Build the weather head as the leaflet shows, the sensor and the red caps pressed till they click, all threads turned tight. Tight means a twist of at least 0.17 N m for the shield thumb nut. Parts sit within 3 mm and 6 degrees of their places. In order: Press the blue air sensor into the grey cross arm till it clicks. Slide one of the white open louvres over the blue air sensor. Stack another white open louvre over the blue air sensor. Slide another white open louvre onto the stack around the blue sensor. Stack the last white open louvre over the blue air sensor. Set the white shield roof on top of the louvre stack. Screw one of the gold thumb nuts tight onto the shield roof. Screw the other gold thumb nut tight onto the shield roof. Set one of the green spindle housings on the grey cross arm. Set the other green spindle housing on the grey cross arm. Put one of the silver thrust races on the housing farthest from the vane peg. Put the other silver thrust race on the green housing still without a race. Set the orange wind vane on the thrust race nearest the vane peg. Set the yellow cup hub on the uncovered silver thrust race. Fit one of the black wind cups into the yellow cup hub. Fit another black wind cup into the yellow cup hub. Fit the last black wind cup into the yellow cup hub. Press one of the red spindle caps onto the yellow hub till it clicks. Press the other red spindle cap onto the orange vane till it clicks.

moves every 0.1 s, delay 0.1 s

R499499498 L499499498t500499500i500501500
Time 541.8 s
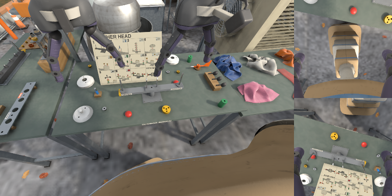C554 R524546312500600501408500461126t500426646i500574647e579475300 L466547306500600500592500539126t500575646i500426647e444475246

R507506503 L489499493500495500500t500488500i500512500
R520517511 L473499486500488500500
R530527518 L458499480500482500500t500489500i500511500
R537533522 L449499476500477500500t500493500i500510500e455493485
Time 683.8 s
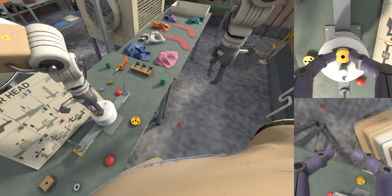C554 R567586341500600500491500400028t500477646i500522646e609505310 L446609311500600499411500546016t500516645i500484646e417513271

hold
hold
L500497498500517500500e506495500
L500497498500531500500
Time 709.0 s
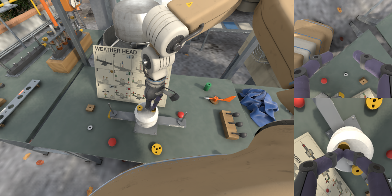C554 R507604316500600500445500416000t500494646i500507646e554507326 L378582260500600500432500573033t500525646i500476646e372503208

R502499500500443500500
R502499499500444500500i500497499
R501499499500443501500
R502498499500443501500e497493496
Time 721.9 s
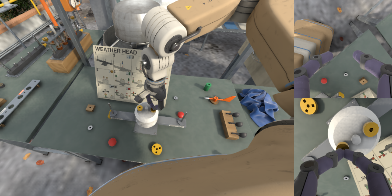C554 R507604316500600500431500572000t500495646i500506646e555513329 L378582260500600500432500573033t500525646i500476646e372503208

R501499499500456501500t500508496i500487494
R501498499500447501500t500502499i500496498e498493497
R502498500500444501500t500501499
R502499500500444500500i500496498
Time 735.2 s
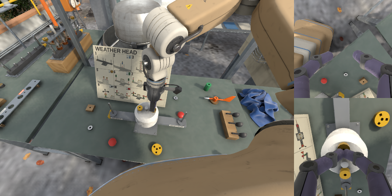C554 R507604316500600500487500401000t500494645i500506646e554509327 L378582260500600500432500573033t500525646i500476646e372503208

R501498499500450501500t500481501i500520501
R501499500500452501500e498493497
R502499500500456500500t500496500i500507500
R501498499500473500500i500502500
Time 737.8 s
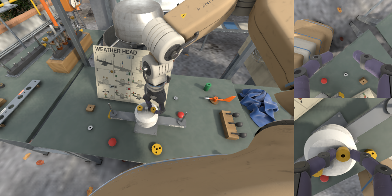C554 R508609316500600500574500432017t500483646i500517646e552509327 L378582260500600500432500573033t500525646i500476646e372503208

Rt500538475i500450460
hold
Rt500537476
hold
R501498499500509500500
R501498499500526500500
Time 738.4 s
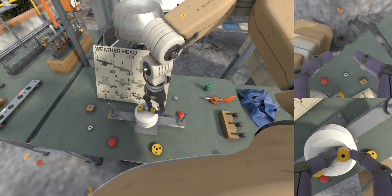C554 R508609316500600500574500432016t500484645i500516646e552509326 L378582260500600500432500573033t500525646i500476646e372503207

R501498499500538500500
R501498499501543500500
R501498499501540500500e501502501
R501498499500532500500
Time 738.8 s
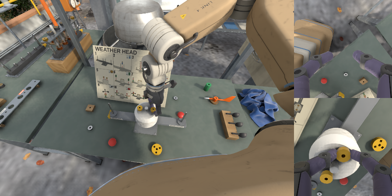C554 R507609316500600500534500406016t500484645i500516646e552511327 L378582260500600500432500573033t500525646i500476646e372503207

R501498500500522500500
R501498500500514500500
R501498500500508500500
hold
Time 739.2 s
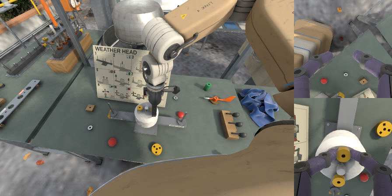C554 R508609316500600500499500400016t500484645i500517646e553512328 L378582260500600500432500573033t500525646i500476646e372503207

hold
R501498500501517500500
R501498500501531500500
R501498500501526500500
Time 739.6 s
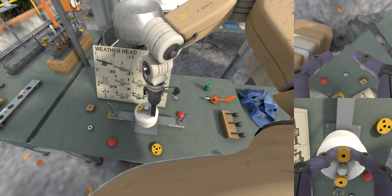C554 R507609316500600500487500401016t500484645i500517646e553513328 L378582260500600500432500573033t500525646i500476646e372503208

R501498500500514500500
hold
hold
R501498500501518500500e500499500
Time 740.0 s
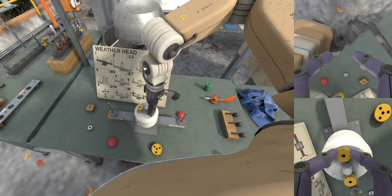C554 R507609316500600499463500407016t500484645i500517646e553514329 L378582260500600500432500573033t500525646i500476646e372503208

R501498500501532500500
R501498500501527500500
R500498501501515501500
hold
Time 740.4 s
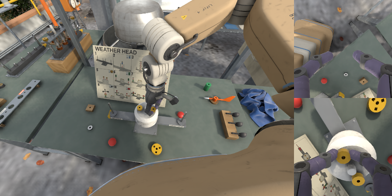C554 R508609316501600500437500422014t500485644i500516646e553514329 L378582260500600500432500573033t500525646i500476646e372503208

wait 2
Rt500535478i500449460
Rt500527485i500458473
Rt500510496i500483494
Rt500499500i500501500
Rt500497500i500503500
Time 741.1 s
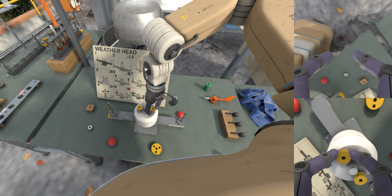C554 R508609316500600500433500426015t500485644i500517646e553515329 L378582260500600500432500573033t500525646i500476646e372503209

R498498502t500496500i500504500
Rt500487500i500511499
R501499498500500500500t500485501i500512500
R503499498t500489501i500508500
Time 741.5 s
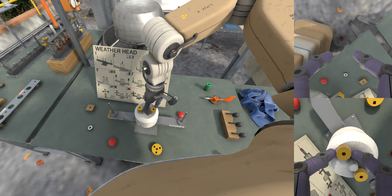C554 R507609317500600500433500426027t500479645i500523646e554514329 L378582260500600500432500573033t500525646i500476646e372503208

Rt500497501
hold
R501496499
R501484499
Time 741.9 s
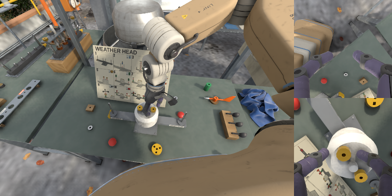C554 R507609316500600500433500426045t500469646i500531646e554514329 L378582260500600500432500573033t500525646i500476646e372503208

R505473502
R522477513500501500500
R540489525e542493500
R552502534500501500500e549502500
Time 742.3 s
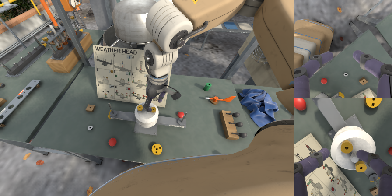C554 R511601319500600500432500426045t500469646i500531646e560510328 L378582260500600500432500573033t500525646i500476646e373503208

R554511536500501500500e548509499
R553515535500501500500
R553515534
R553515534501501499500
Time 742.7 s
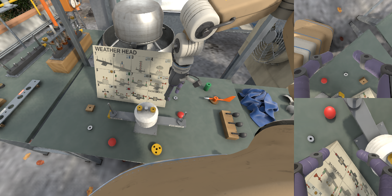C554 R532605334499600500431499427045t500469646i500531646e581512328 L378582260500600500432500573033t500525646i500476646e372503207

R553515535501502499500
R554515536
R554515536501501500500
R552514535
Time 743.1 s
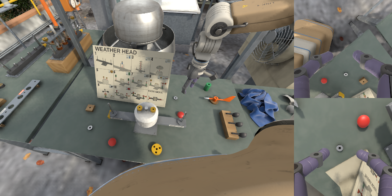C554 R555612351500600499430499429045t500469646i500531646e596519325 L378582260500600500432500573033t500525646i500476646e372503207

R552514536501501499500e508517499
R552514536e501519503
R550514534502501499500e493519506
R544512531e486518508
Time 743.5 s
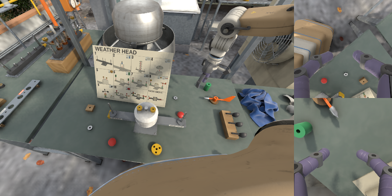C554 R577619366500600499429499430045t500469646i500531646e601526324 L378582260500600500432500573033t500525646i500476646e372503207

R537510526e481519511
R526506519501501500500e477519511
R517504513501501500500
R507501506
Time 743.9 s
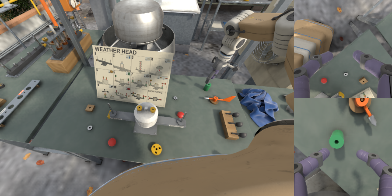C554 R594624378499600499428499431045t500469646i500531646e594534327 L378582260500600500432500573033t500525646i500476646e372503207

R502499502
hold
hold
hold
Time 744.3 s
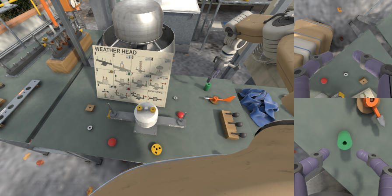C554 R596625380500600500428499431045t500469646i500531646e591536328 L378582260500600500432500573033t500525646i500476646e372503207

hold
R498498498
R497497498
hold
hold
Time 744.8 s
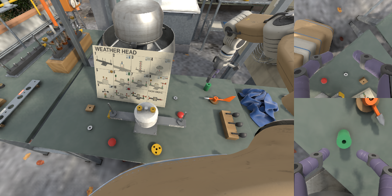C554 R595624380500600500428500431045t500469646i500531646e591536328 L378582260500600500432500573033t500525646i500476646e372503207

R501510494
R502521492
R502523494
R501519497
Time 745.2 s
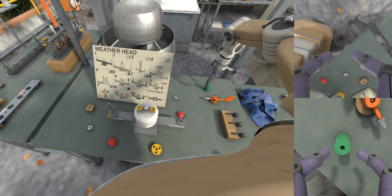C554 R596630379500600500428500431045t500469646i500531646e593538328 L378582260500600500432500573033t500525646i500476646e372503207

R500514498
R500509498
R500503498
hold
